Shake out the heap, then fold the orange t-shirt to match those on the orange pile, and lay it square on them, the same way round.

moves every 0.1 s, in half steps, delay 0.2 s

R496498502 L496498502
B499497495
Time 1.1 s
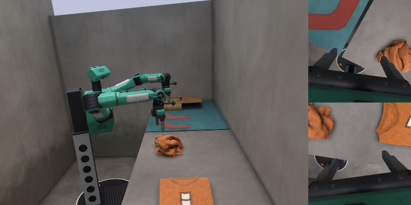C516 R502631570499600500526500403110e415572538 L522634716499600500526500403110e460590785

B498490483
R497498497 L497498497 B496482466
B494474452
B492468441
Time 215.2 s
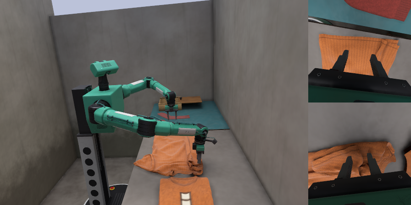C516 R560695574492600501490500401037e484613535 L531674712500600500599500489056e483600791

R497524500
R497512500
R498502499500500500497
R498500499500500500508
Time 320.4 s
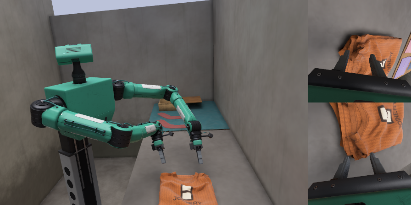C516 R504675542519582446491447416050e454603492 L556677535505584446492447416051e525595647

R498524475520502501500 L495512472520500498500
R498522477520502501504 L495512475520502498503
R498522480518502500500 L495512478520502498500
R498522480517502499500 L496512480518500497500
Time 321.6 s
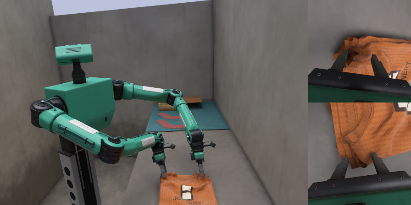C516 R504689532518594471490473404060e446610473 L555688524508596472489473404060e530598624

L497498497497500500500
R497498497497500500490 L497498497497500500492
R495498496497500500490 L497498497497500500500
R497498495497500500494 L497498495497500500493
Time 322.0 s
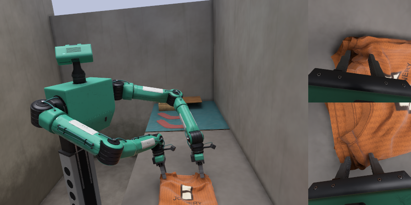C516 R504690531518594471490473404036e445611473 L555689523508596472490473404038e530598622

R497498495497500500500 L497498495497500500500
R497500497497500500492 L495498496496500499490
R497500497497500500500 L497500497496500499490
R497498497497500500492 L497500497497500500493
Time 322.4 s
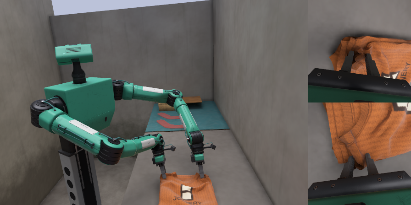C516 R503690530517593469490470405021e445611473 L555689522507595470490471405022e530598622

R497498497497500500500 L498498496497500500500
R497500497497500500495 L497498495497500500494
R495500496497500500500 L497498497497500500500
R495498496497500500495 L497498497497500500495
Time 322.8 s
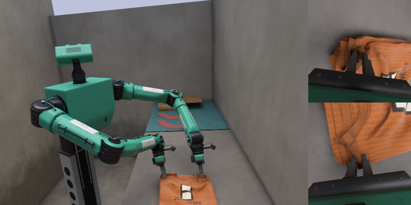C516 R503691530517593467490468406007e445611474 L555690522507594468490468406006e530599622

R498498496497500500500 L497498497497500500500
R498498496497500500500
L496500499
hold
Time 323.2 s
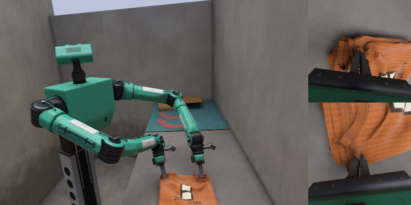C516 R503691529517592465490466406004e446611474 L555690521507594466490466406003e530599623

hold
hold
R496496505496500499500 L499494504496500499500
R497492510 L501490508493500499500
R494490513493500499500 L502490513493500502500
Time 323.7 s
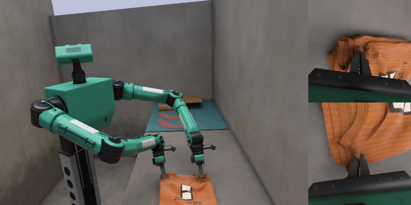C516 R503691529517592465490466406004e446611474 L555690521507594466490466406003e530599623

R494490510493500499500 L502490513494500500500
R495490512494500500500 L502490510494500500500
R495490512494500500500 L501490511494500500500
R495494512494500500500 L501494511494500500500
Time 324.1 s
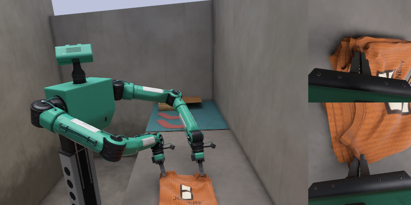C516 R503689531517590461490462408004e447610477 L556689523506592462490462408003e529599627

R495498512494500500500 L499498510494500500500
R495500512496500499500 L499500510494500500500
R494500510496500499500 L501500511494500500500
R494500510494500500500 L499500510
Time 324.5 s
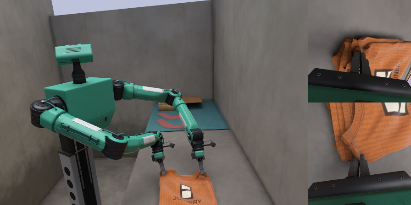C516 R502688534517589457491458410004e449610481 L556688526506590457490458410003e529599631

R494500510 L499500510496500499500
R495500512496500502500 L499498510494500500500
R494500510494500500500 L501498511
R496500507 L500498506497500500500
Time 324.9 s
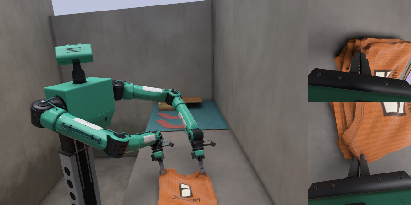C516 R502689536517587454491455411004e449611485 L557688528506589454490455411003e528600634

hold
hold
hold
hold
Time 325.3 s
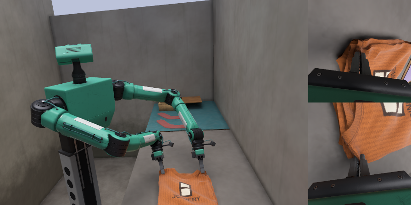C516 R502689538516586452491453412004e450611487 L558688530505588452491453412003e527600636

hold
R499500502 L496502502498500499500
R499504502497500500500 L495504503497500500500
R497504503494502500500 L495506506496500499500
R499504504494502500500 L495506506496500499500
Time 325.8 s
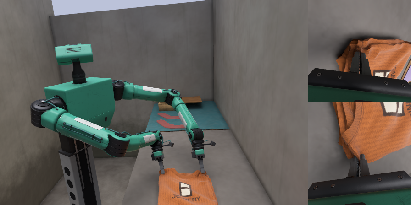C516 R502689538516586452491453412004e450611487 L558689530506587452491452413003e527600636

R499504504 L495508506496500502500
R499504504497500500500 L496506505496500502500
R499502502
hold
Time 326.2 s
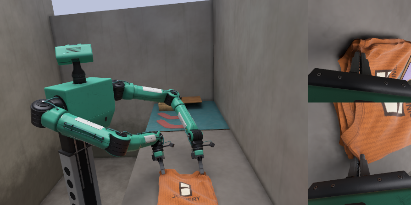C516 R502691539515584449490450414004e450612491 L557691531505586449491449414003e526601638

hold
hold
R498498496500498500510 L497496495500500500511
R496496492499498502520 L495494490498500499521
R496492489 L495492488
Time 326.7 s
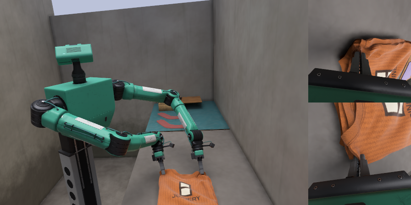C516 R502691539515584448490449415004e451612492 L557691531505585448491449415003e526602638

R498492487500500500510 L496490489501500498512
R496492489e502490491 L496490489
R496492489500500500511 L496490489500500500510
R498490490 L496490489
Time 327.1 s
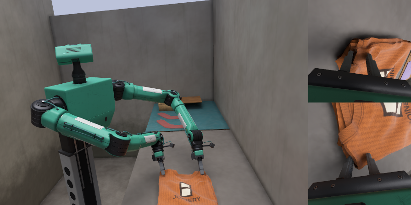C516 R502690537515584448492448415034e450612490 L557690529505585448491448415035e526602637

R496492492 L496492492
R497494500501500498500 L497494500503500500500
R498498512504500498500 L498496512
R499498517506500500500 L499496517504500498500
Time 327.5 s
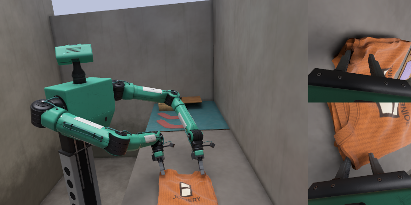C516 R502689535515584448492448415045e451610488 L557689527505585448491448415045e527602636

R499498520506500500503 L499498520506500500503
R500498518506500500500 L499496520506500500500
R499498517506500500500 L499496520506500500500
R500496518507500498500 L499496520507500498500
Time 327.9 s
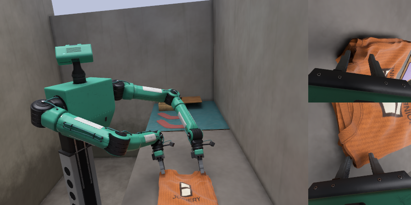C516 R502689537516585450491451413045e451610489 L557688529506586450490451413046e527600637

R500496521507500498500 L499498520508500499500
R499496523507500498500 L499496523508500499500
R499496523507500498500 L501494524507500498500
R499496526508500499500 L501494527508500499500
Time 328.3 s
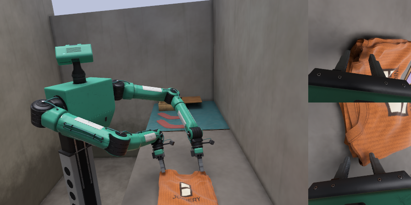C516 R503689542516588455491456411048e451611490 L557688535506589455490456411048e527599639

R501494527508500499500 L499494528508500499500
R501492524510500498500 L499492526508500499500
R499492520511500499503 L497492521511500499503
R498490512511500499503e501494493 L498490514511500499500e506486492
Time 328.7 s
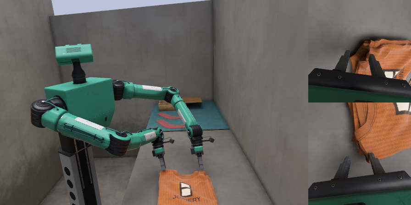C516 R503688547517590459491460409048e451612492 L558688540506591460490461409048e526597642

R497486503511500499500 L498484506511500499500
R496476499511500499500 L497474500511500499500
R494464498513500500500 L496464499514500499500
R493454496514500502500 L493454499514500499500
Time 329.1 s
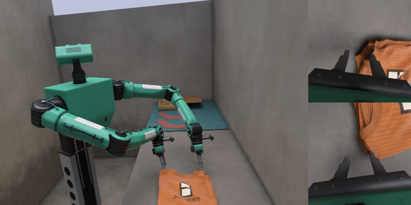C516 R504686551517593468490469405051e450611490 L558686544507594468490469406051e527594642

R493450496513502503500 L493448499513500500500
R491448495512502502500 L493448499512500502500
R490446497512500502503 L493448499512500502503
R491448492510500501500e498478472 L491448498511500499500
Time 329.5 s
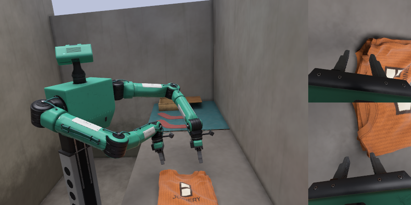C516 R503677550516596477490478403051e449609482 L558677544508597477490478403051e528590640

R489448488509500502500 L491446495508500499500
R487446481507500501500 L491446492507500501500
R487446478507500501500 L489446491507500501500
R485446474507502501500 L488444487508500499500
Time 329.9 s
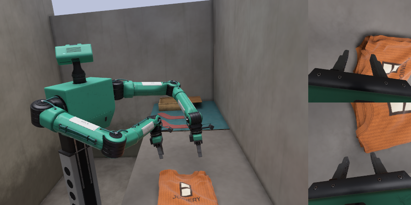C516 R501667549515597484490485402054e449605476 L557667543507598484489485402054e529585639

R485444471506502502504 L489442485508500499504
R485444469506500502500 L487442484507500501500
R483444467506500502500 L486442483504500501500e507474477
R480444468504500501500 L489444482504500501500e507470477
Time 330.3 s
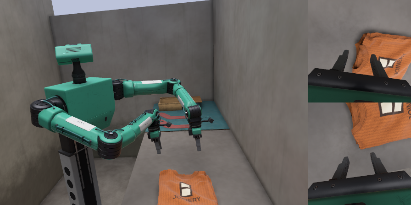C516 R499655544515598489489490401054e446601467 L555656541507599490490490401055e531580636

R483448470503500500500e489472467 L489448485504500501500e505478478
R490468481 L491466489503500500500
R495488493502500501500 L495486496501500498503
hold
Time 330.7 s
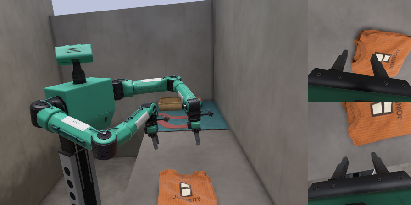C516 R495642536514599493490494401058e443596459 L553642537506600494489494401058e532574632

hold
hold
L496498499
hold
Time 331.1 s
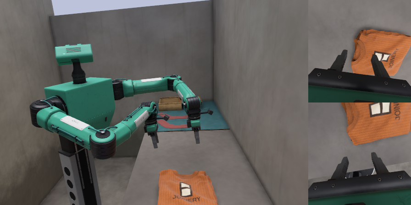C516 R495641536513599494490495401058e443595458 L553641537507600494489495401061e532574631

hold
R497498500
hold
hold
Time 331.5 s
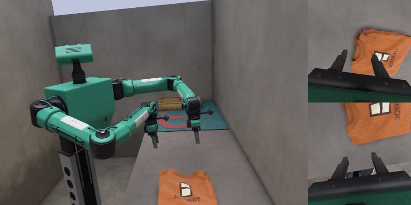C516 R495641535513599494490495401058e443595458 L553641537507600494489495401061e532574631

hold
hold
hold
hold
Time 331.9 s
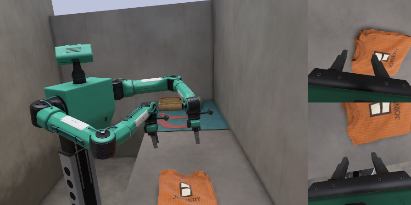C516 R495641535513599494490495401058e443595458 L553641537507600494489495401061e532574631

done
